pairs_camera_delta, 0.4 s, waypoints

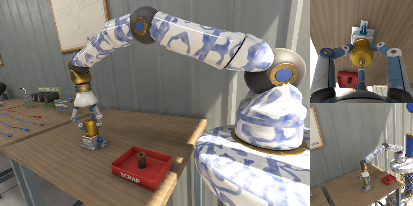R -277 96 634, 7 97 24, 78 -21 59, 47, tips 0 -31 146, 28 16 146, -27 16 145. Base. Camera 1171, -8 -97 -25

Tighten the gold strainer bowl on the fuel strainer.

position x=+0 y=+0 z=+0 rotation rx=+3.2 ry=+40.0 rz=+9.8 grip=-15 thumb thumb_x=+0 thumb_y=+32 thumb_z=-16 index index_x=-40 index_y=-23 index_z=-27 middle middle_x=+38 middle_y=-22 middle_z=-26 | base forward=+0 left=+0 turn_left=+0.0
